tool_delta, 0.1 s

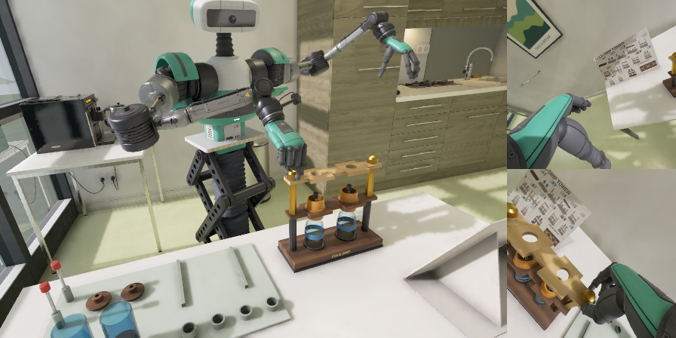R 86 293 675, 0 100 0, 54 0 -84, 12, tips 17 28 125, 15 66 126, 7 44 70, -10 40 62, -22 40 56. L 520 104 1096, 0 100 0, -61 0 79, 96, tips 15 12 123, 21 -106 124, 4 -106 125, -13 -107 122, -28 -104 102. Base. Camera 1309, -2 38 92, 100 5 0

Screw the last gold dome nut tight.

R500500499500500500505t498497500i501504500m500500500r500500500l500500500 L500500500 B500500500
